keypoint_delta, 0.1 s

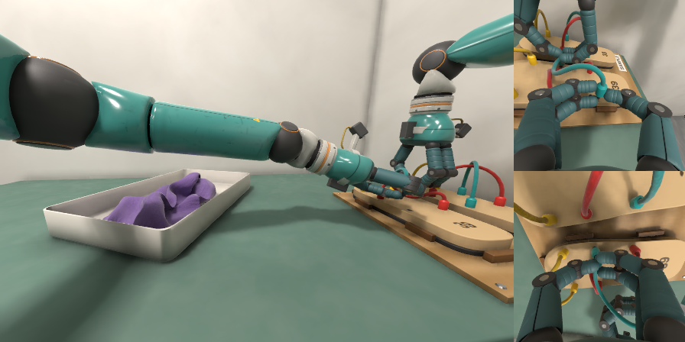R 334 107 356, -1 100 1, 6 1 -100, 0, tips 0 -9 130, 12 5 131, -12 4 130. L 263 96 289, 93 35 -11, -3 -22 -97, 7, tips 0 14 129, 12 -10 131, -12 -9 130. Base. Camera 160, 0 20 98, 100 0 0

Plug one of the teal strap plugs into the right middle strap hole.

R503504504500500500500500500t500508495i500494496m500495497 L500500500501501507501498494t500498499i500504498m500502499 B500500500
